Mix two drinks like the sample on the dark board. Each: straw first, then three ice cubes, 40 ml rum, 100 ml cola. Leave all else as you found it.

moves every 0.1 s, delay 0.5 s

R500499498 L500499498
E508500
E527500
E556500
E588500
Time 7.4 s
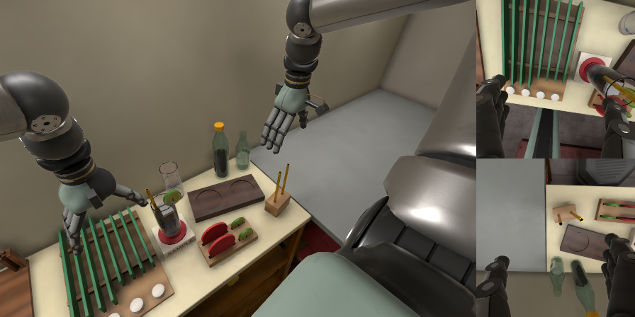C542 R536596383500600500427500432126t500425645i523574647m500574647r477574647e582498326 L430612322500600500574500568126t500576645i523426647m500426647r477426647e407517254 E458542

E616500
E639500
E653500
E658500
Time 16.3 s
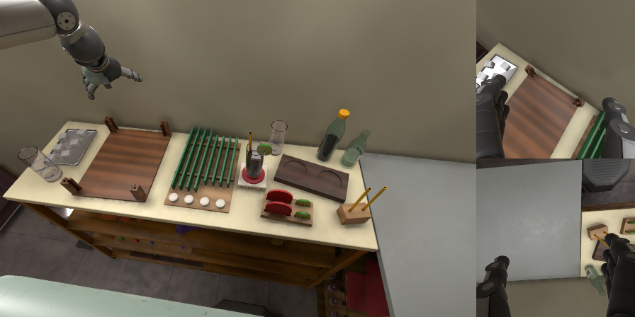C552 R641592305500600500401500513126t500425645i523574647m500574647r477574647e628495234 L393609405471579554590503544126t500576645i523426647m500426647r477426647e382534301 E508552

L465506481500494505500
L476504486500496503500
L486502491500497502500
hold
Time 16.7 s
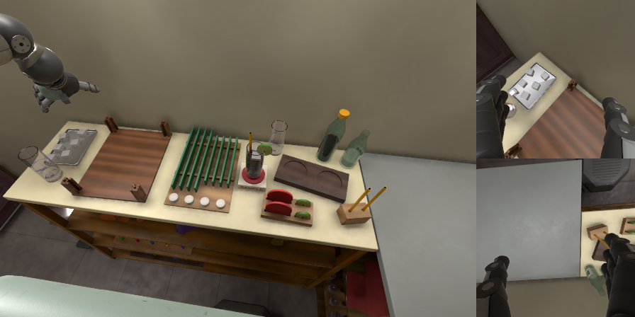C552 R641592305500600500401500513126t500425645i523574647m500574647r477574647e628495234 L363613395454573551581511557126t500576645i523426647m500426647r477426647e372540290 E508552

hold
hold
hold
hold
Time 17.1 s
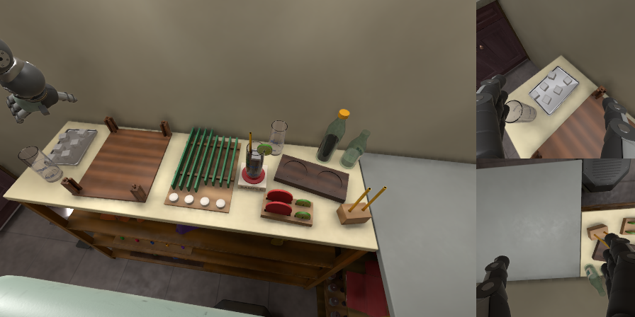C552 R641592305500600500401500513126t500425645i523574647m500574647r477574647e628495234 L352616388447571547576515563126t500576645i523426647m500426647r477426647e369543285 E508552

L501498498
L501497497
L501498498
hold
hold
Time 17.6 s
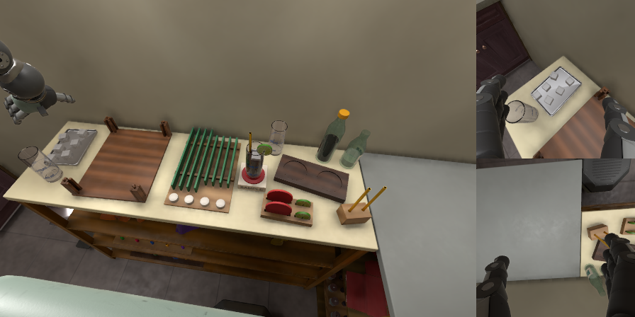C552 R641592305500600500401500513126t500425645i523574647m500574647r477574647e628495234 L352616388447571547576516563126t500576645i523426647m500426647r477426647e369543286 E508552

hold
R501500498
R502500497501499500500
R503499497502497500500
R504499496502495500500
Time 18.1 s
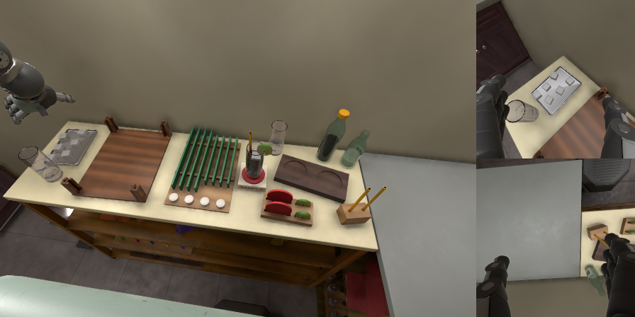C552 R641592305500600500401500513126t500425645i523574647m500574647r477574647e628495234 L352615388447571547576515563126t500576645i523426647m500426647r477426647e369543285 E508552

R506500494503494501500e506507491
R507500494504492501500e508510487
R507502493505490500500e509512485
R507502493505488500500e509512484
R507504493506487500500e510515483
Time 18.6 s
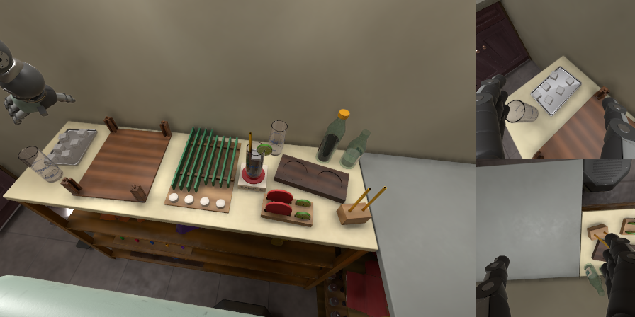C552 R642592305500600501400500510126t500425645i523574647m500574647r477574647e628495232 L352616388447571547576515563126t500576645i523426647m500426647r477426647e369543285 E508552

R506505494506485500500e510517482
R504507495507483500500e511521482
R502508497508481499500e511523482
R499510499508479499500e512526484
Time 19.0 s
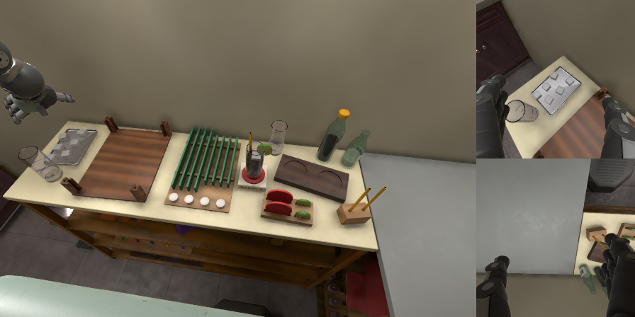C552 R645593302498600508400499494126t500425645i523574647m500574647r477574647e632500224 L352615388447571547576515563126t500576645i523426647m500426647r477426647e369543285 E508552

R496511502508477498500e512529486
R493512506509475497500e513533489
R490511510510474496500e512533492
R487511513510472495500e512534496
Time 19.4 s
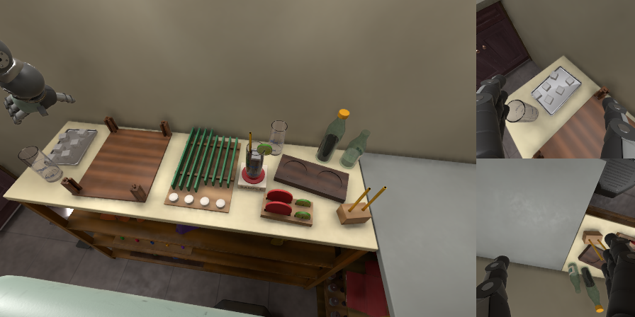C552 R647595301495599517404500473126t500425645i523574647m500574647r477574647e637509216 L352615388447571547576515563126t500576645i523426647m500426647r477426647e369543286 E508552

R484510516511471494500e511535499
R480508520511469493500e511536505
R477506523512468491500e509533510
R474503526512468490500e508530515
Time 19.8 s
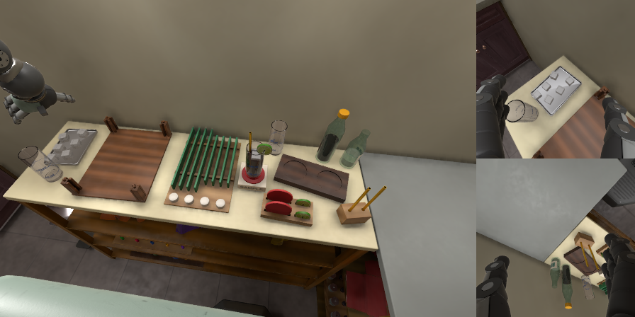C552 R645600304491596527420509441126t500425645i523574647m500574647r477574647e642522210 L352615388447571547576515563126t500576645i523426647m500426647r477426647e369543286 E508552

R472499527512468489500e508528517
R471496528513467487500e507526520
R470493529513467486500e505521524
R469491528513468485500e504518527
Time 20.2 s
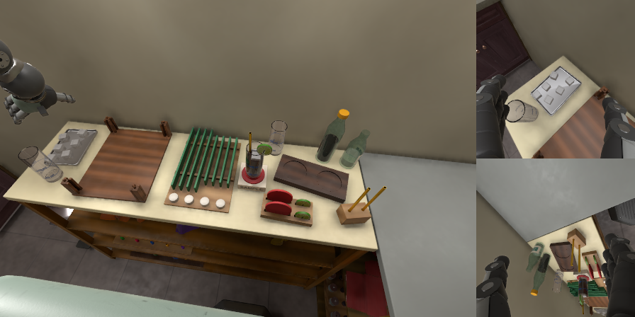C552 R637604312485592537455527415126t500425645i523574647m500574647r477574647e646537212 L352615388447571547576515563126t500576645i523426647m500426647r477426647e369543286 E508552

R469488527513469484500e503516528
R469485526513470483500e501511528 Le502499502
R471484523512472483500e500505528 Le502499502
R472482522512473483500e499503526
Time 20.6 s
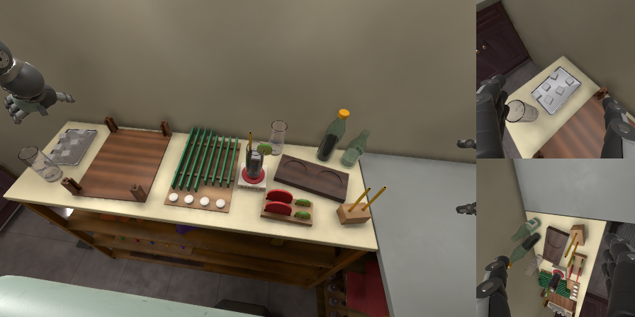C552 R625604324481587546505547412126t500425645i523574647m500574647r477574647e649547220 L352615388447571547576515563126t500576645i523426647m500426647r477426647e369543286 E508552

R474482519511475483500e499501525
R476482516510477483500e497497524
R478482514510479484500e497496522
R481483512509482485500e497495520
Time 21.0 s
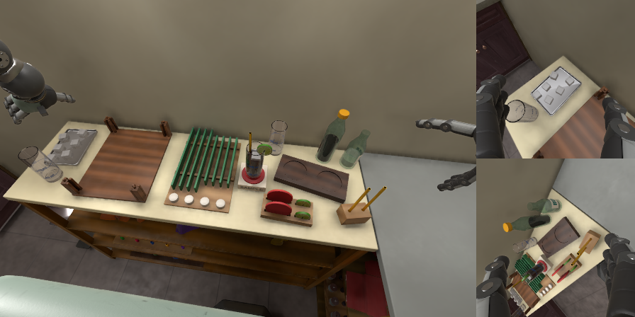C552 R612599336479583552554554436126t500425645i523574647m500574647r477574647e649552231 L352616388447571547576516563126t500576645i523426647m500426647r477426647e369543285 E508552

R483485510508484486500e497494518 Le501502501
R486487508506486488500e498494515
R489488506505489490500e498496513
R492490505504492492500e498496511
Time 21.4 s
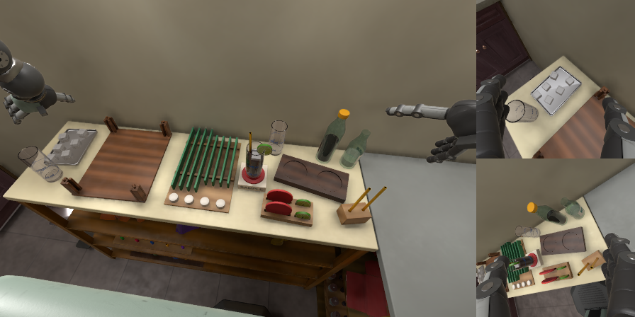C552 R600591345480579558587542474126t500425645i523574647m500574647r477574647e648551241 L352616388447571547576515563126t500576645i523426647m500426647r477426647e369543285 E508552

R494493503503494494500e499496507
R497495501502496497500
hold
hold
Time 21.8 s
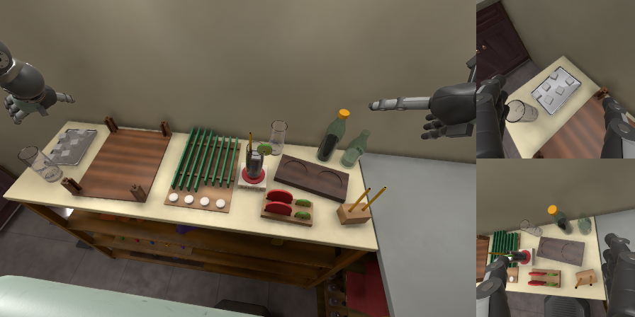C552 R594585349481577561596528495126t500425645i523574647m500574647r477574647e647548248 L352615388447571547576515563126t500576645i523426647m500426647r477426647e369543285 E508552

hold
hold
hold
R501499497
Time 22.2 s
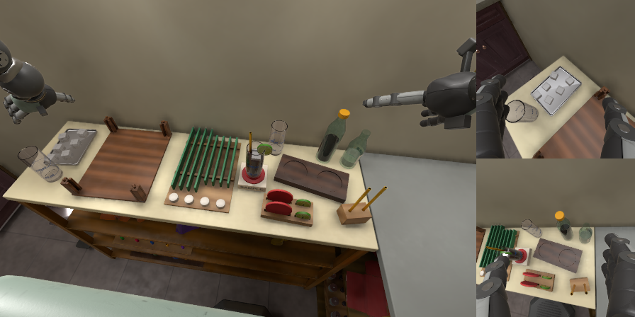C552 R592582351482576563598520504126t500425645i523574647m500574647r477574647e647547249 L352615388447571547576515563126t500576645i523426647m500426647r477426647e369543285 E508552

hold
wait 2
R495506496498507507500t500502500i500498500m500498500r500498500
R489513494495515514500t500505500i500495500m500495500r500495500
R484518492492522521500t500508500i500491500m500491500r500491500
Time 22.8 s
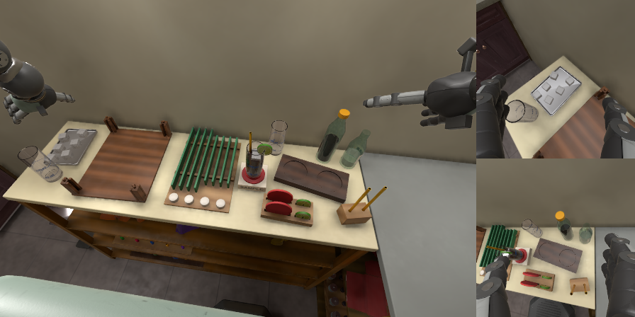C552 R592582350482576563598521504126t500425645i523574647m500574647r477574647e647547249 L352615388447571547576515563126t500576645i523426647m500426647r477426647e369543285 E508552

R480519491490528527500t500510500i500490500m500490500r500490500
R479519489488531530500t500510500i500489500m500489500r500489500
R479518489486532530500t500508500i500489500m500489500r500489500
R480516490485533531500t500507499i500489499m500489499r500489499
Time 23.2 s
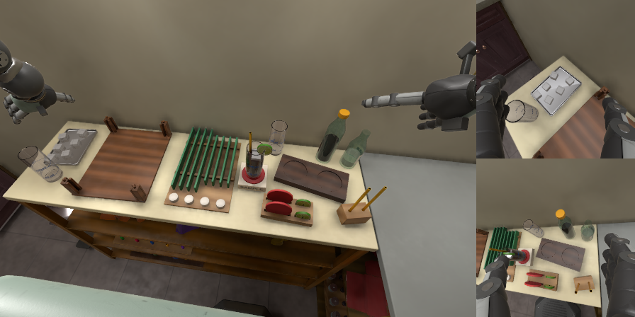C552 R590585349481576562595530492126t500427645i523571647m500571647r477571647e647548249 L352615388447571547576515563126t500576645i523426647m500426647r477426647e369543285 E508552

R481514491485534530500t500506500i500489500m500489500r500489500
R481513491484534529500t500507500i500489500m500489500r500489500
R481513491484534529500t500507499i500489500m500489500r500489500e499503506
R482513491483534528500t500509500i500488500m500488500r500488500
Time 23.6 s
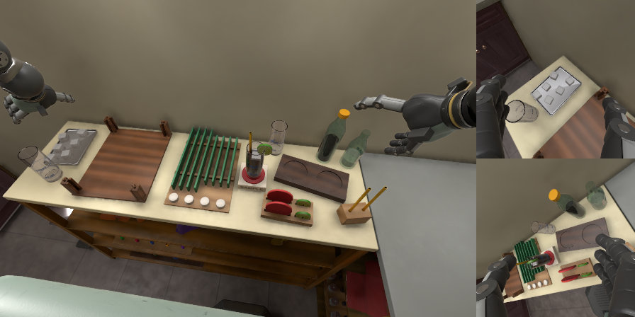C552 R581594346475578558562559448104t500437646i523559647m500559647r477559647e647551250 L352615388447571547576515563126t500576645i523426647m500426647r477426647e369543285 E508552

R482512491482534528500t500509500i500488500m500488500r500488500
R483512491481534527500t500510500i500488500m500488500r500488500
R483512492480534527500t500510500i500488500m500488500r500488500
R483513492480534526500t500510500i500488500m500488500r500488500
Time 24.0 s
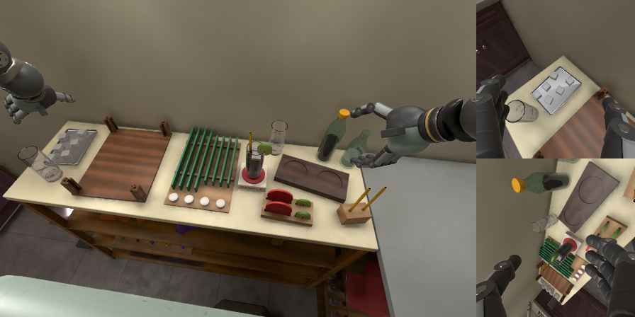C552 R572600342469578554500556417084t500444645i523546647m500546647r477546647e646553252 L352615388447571547576515563126t500576645i523426647m500426647r477426647e369543285 E508552

R484513492479534525500t500510500i500488500m500488500r500488500
R485513492479534525500t500510500i500495500m500495500r500495500
R485514492478534525500t500511500i500495500m500495500r500495500
R485515492477534524500t500512500i500496500m500496500r500496500e498507505
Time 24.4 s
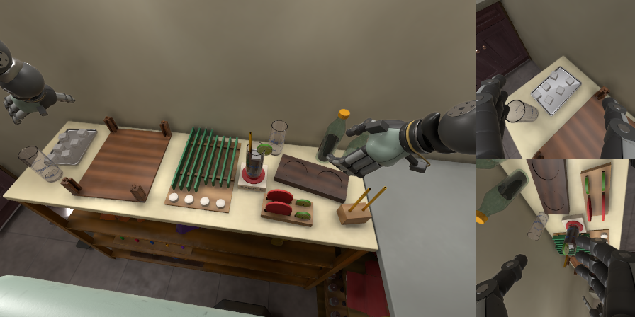C552 R564606339463579548441520422061t500454645i523532647m500532647r477532647e645556255 L352615388447571547576515563126t500576645i523426647m500426647r477426647e369543285 E508552

R486515492476534523500t500513500e498506505
R486516493476534522500t500507500i500499500m500499500r500499500
R487518493476534521500t500509497i500494498m500494498r500494498
R488520493475533521500t500502500i500499500m500499500r500499500
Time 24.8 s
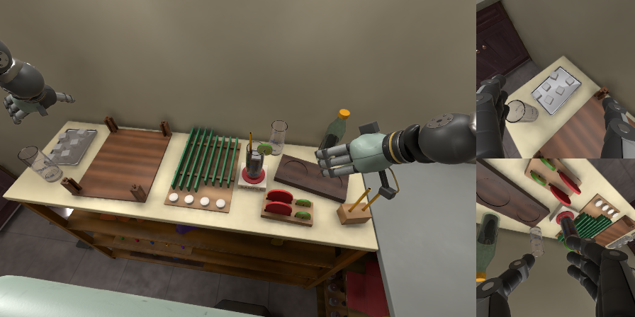C552 R557612336457579543412472462041t500464645i523523647m500523647r477523647e644559257 L352615388447571547576515563126t500576645i523426647m500426647r477426647e369543285 E508552

R488521493474534521500t500504500
R489523494473534520500t500508498i500497499m500497499r500497499
R489526494473533519500t500501500i500501500m500501500r500501500
R490530494472533518500t500502500i500500499m500500499r500500499e495515505
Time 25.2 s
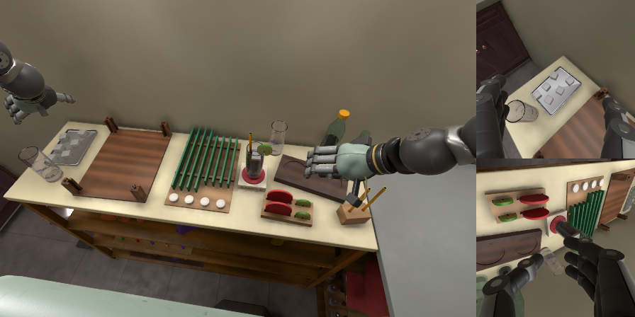C552 R551620333452579538422441523027t500475645i523519647m500519647r477519647e643564259 L352616388447571547576515563126t500576645i523426647m500426647r477426647e369543285 E508552

R492534495471533518500t500499501i500502501m500502501r500502501
R494539496472532517500
R496542496475529514500
R499536497483520509500
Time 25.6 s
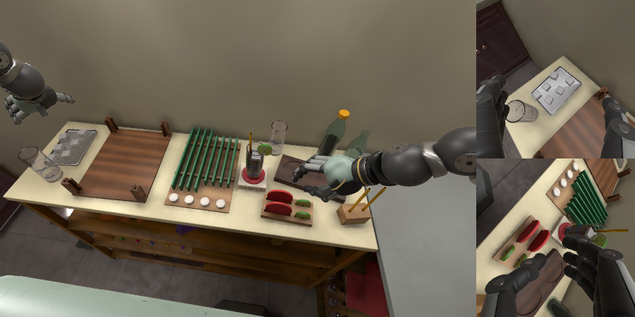C552 R545630331446578532466444576018t500481644i523517646m500517646r477517646e642570260 L352616388447571547576515563126t500576645i523426647m500426647r477426647e369543285 E508552

R500528498491511505500
R501515498496505502500
hold
R500499499
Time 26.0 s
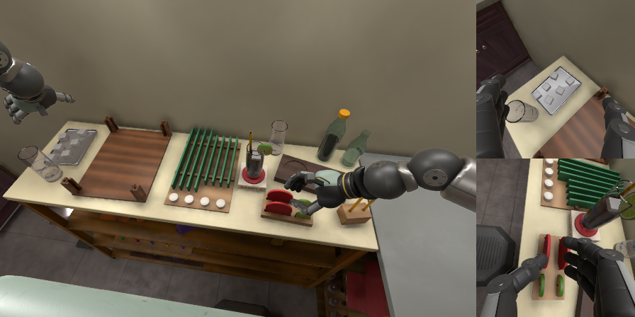C552 R542646329441576527517480596022t500480645i523519647m500519647r477519647e639578261 L352615388447571547576515563126t500576645i523426647m500426647r477426647e369543285 E508552

hold
hold
hold
hold
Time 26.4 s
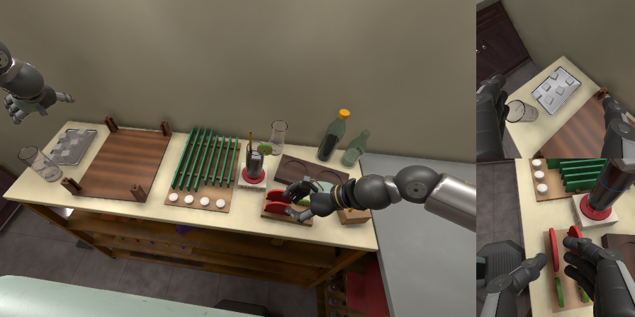C552 R542654329440576526528490595022t500480645i523519647m500519647r477519647e638582260 L352615388447571547576515563126t500576645i523426647m500426647r477426647e369543285 E508552

R501498499
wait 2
R500500499
hold
R500504500
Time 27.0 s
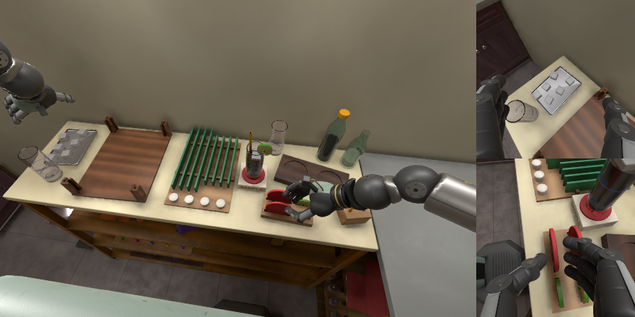C552 R542654329440576526528489595022t500480645i523519647m500519647r477519647e638582260 L352615388447571547576515563126t500576645i523426647m500426647r477426647e369543285 E508552

R499510501
R499515501501499501500
R500515500
R501511498500500500500
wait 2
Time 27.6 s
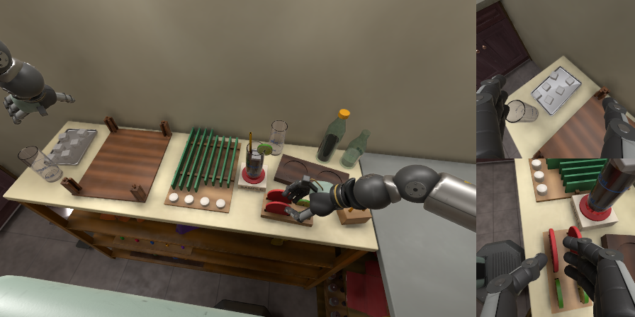C552 R541655330440576526528489595022t500480645i523519647m500519647r477519647e637583261 L352615388447571547576515563126t500576645i523426647m500426647r477426647e369543285 E508552

R500499499
hold
Rt500503500i500496500m500496500r500496500
Rt500505500i500495500m500495500r500495500
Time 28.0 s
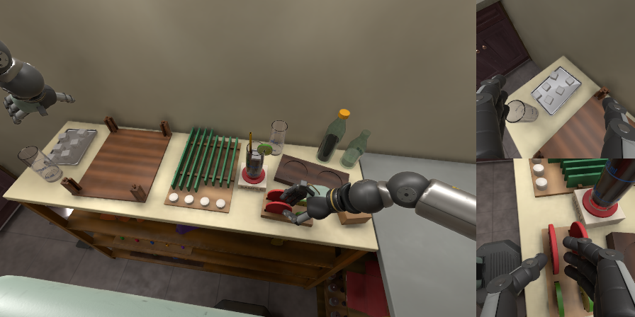C552 R541661330440576526528489596022t500480645i523519647m500519647r477519647e636585261 L352615388447571547576515563126t500576645i523426647m500426647r477426647e369543285 E508552

Ri500495500m500495500r500495500
Rt500505500i500494500m500494500r500494500
Rt500505500i500495500m500495500r500495500
Rt500505500i500494500m500494500r500494500
Rt500505500i500494500m500494500r500494500
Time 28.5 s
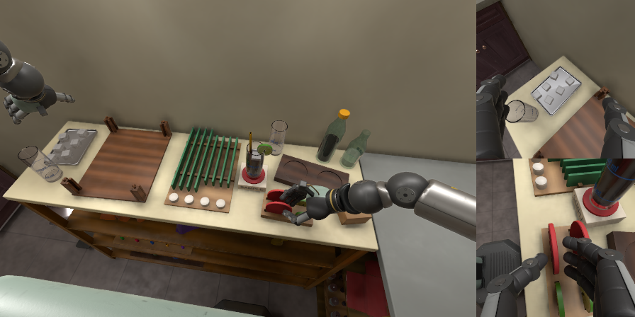C552 R541661330440576526528489595018t500481645i523516647m500516647r477516647e636585261 L352615388447571547576515563126t500576645i523426647m500426647r477426647e369543285 E508552

Rt500505500i500494500m500494500r500494500
Rt500502499i500498499m500498499r500498499
Rt500507497i500497498m500497498r500497498
Rt500512494i500495497m500495497r500495497
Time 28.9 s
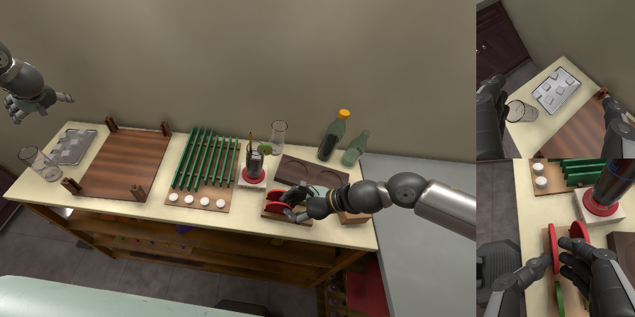C552 R541661330440576526528489596006t500487645i523511647m500511647r477511647e636585261 L352615388447571547576515563126t500576645i523426647m500426647r477426647e369543285 E508552

Rt500514493i500494497m500494497r500494497
R501494499i500493497m500493497r500493497
R501483499t500513494e503491502
R500470500501500499500e505485503
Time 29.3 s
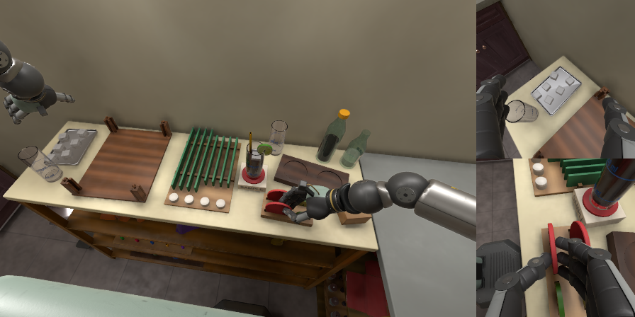C552 R541661330440576526528489596004t500487646i523508647m500508647r477508647e636585261 L352615388447571547576515563126t500576645i523426647m500426647r477426647e369543285 E508552

R500461499503500497500e505482504
R501456502506499493500
R503455506510499489500
R505462513513499486500
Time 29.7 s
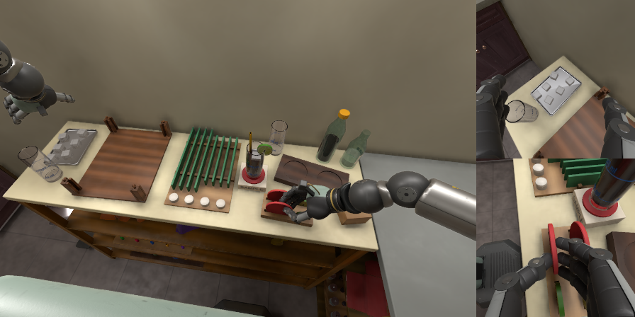C552 R541658330440576526528489595002t500488645i523508647m500508647r477508647e637584261 L352615388447571547576515563126t500576645i523426647m500426647r477426647e369543285 E508552

R507474521515498485500
R511486531517498482500
R516496542519499479500
R517506546520499478500
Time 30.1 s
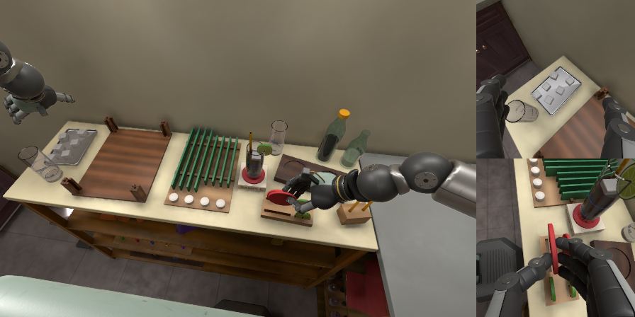C552 R542640332448579533525477594002t500488645i523508647m500508647r477508647e639576263 L352615388447571547576515563126t500576645i523426647m500426647r477426647e369543285 E508552

R516518543519498480500e488513512
R515530537516498483500e490518505
R514539531513499486500e491522501
R513541524510500490500e491521500
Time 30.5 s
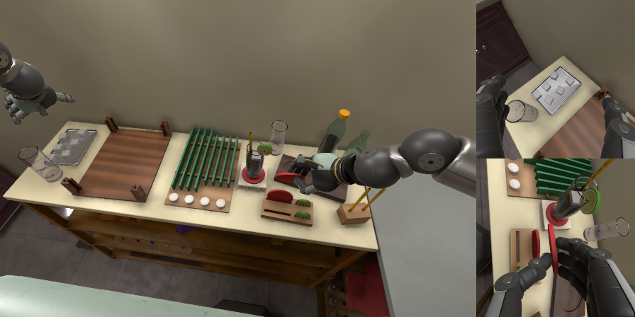C552 R546633346468579552513449585002t500488645i523508647m500508647r477508647e635574271 L352615388447571547576515563126t500576645i523426647m500426647r477426647e369543285 E508552

R510534517507500494500
R507523510504500496500
R503510503
R502502500
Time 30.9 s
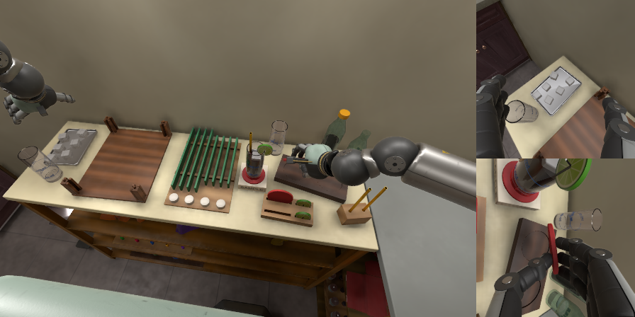C552 R553644363486571569495429571002t500488645i523508647m500508647r477508647e630581275 L352616388447571547576515563126t500576645i523426647m500426647r477426647e369543285 E508552

hold
hold
hold
hold
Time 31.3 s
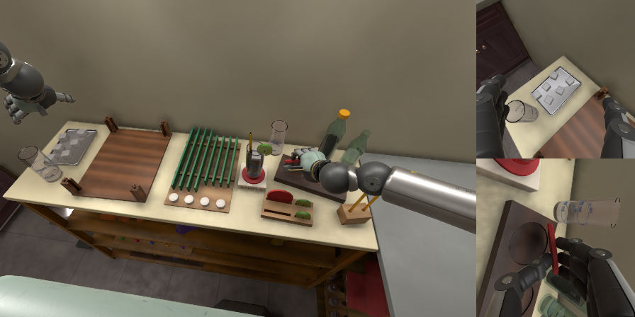C552 R555654369490567574491426566002t500488645i523508647m500508647r477508647e628586275 L352615388447571547576515563126t500576645i523426647m500426647r477426647e369543285 E508552

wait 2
R500505501
R500510503
R500511503500501500500
R501507501
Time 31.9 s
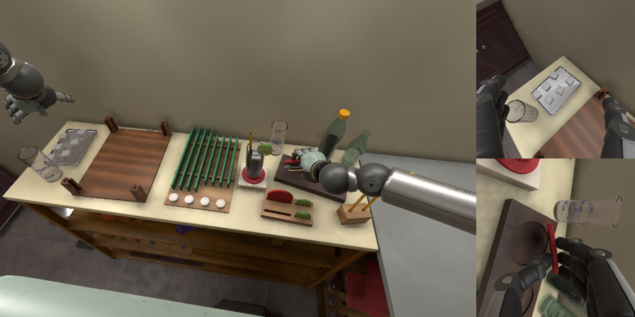C552 R555654369490567574491426566002t500488645i523508647m500508647r477508647e628586275 L352615388447571547576515563126t500576645i523426647m500426647r477426647e369543285 E508552

R501504500
hold
hold
hold
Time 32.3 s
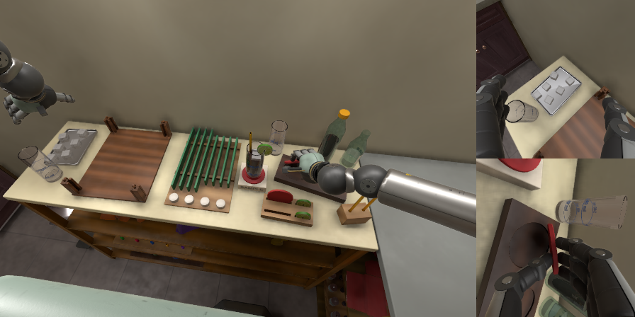C552 R555658371491567574491426566002t500488645i523508647m500508647r477508647e627587276 L352615388447571547576515563126t500576645i523426647m500426647r477426647e369543285 E508552

Rt500509496i500495498m500495498r500495498
Rt500503499i500498500m500498500r500498500
Rt500499500i500501500m500501500r500501500
hold
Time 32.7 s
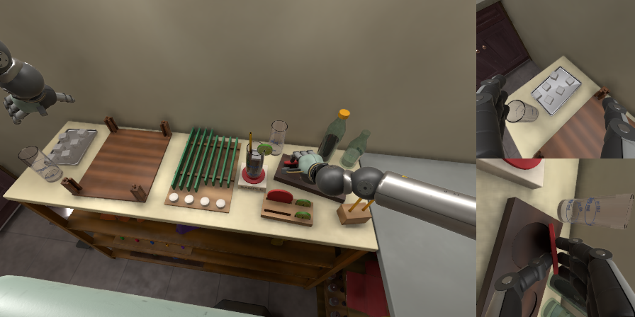C552 R555659371491567574491426566002t500488645i523508647m500508647r477508647e626588276 L352615388447571547576515563126t500576645i523426647m500426647r477426647e369543285 E508552

Rt500499500i500501500m500501500r500501500
Ri500501500m500501500r500501500
Rt500497500i500503500m500503500r500503500
Rt500495500i500504500m500504500r500504500
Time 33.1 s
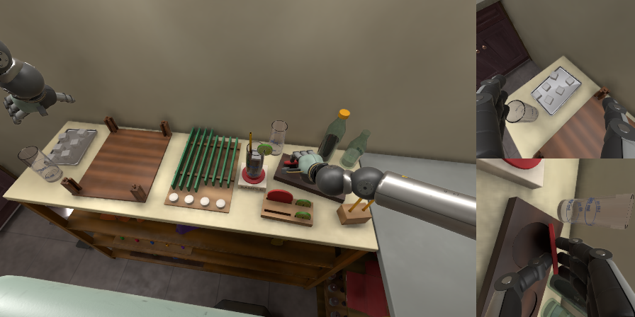C552 R555659371491567574491426566004t500487645i523509647m500509647r477509647e626588276 L352616388447571547576515563126t500576645i523426647m500426647r477426647e369543285 E508552

hold
Rt500498500
hold
hold
R501498498
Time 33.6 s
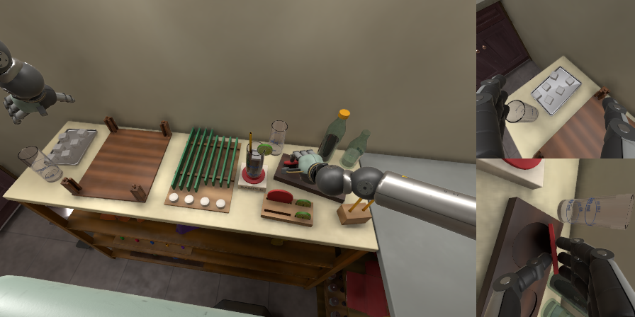C552 R555659371491567574491426566011t500483645i523512647m500512647r477512647e626588276 L352615388447571547576515563126t500576645i523426647m500426647r477426647e369543285 E508552

R501496497
R501493495
R501491493
R502489491
R502486488
